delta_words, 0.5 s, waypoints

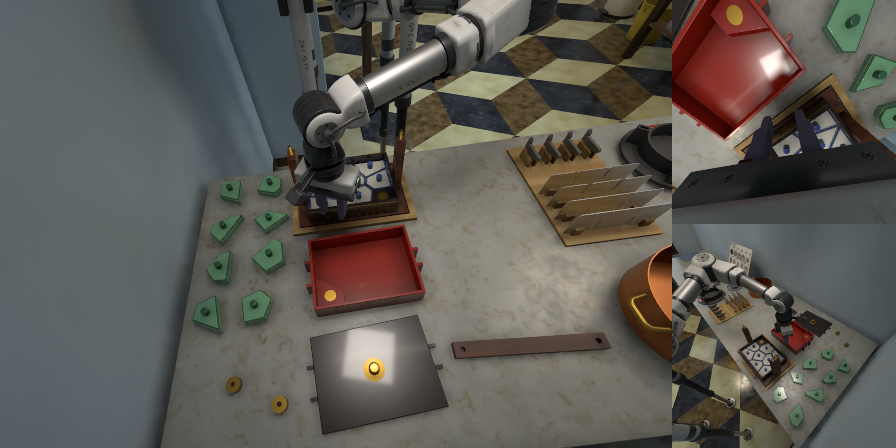R -53 503 376, -1 100 0, -94 -1 35, 31. Base. Camera 623, -8 83 56, 100 9 0

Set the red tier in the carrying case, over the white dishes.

R right 44 up 3 near 112 cw 51 open 4
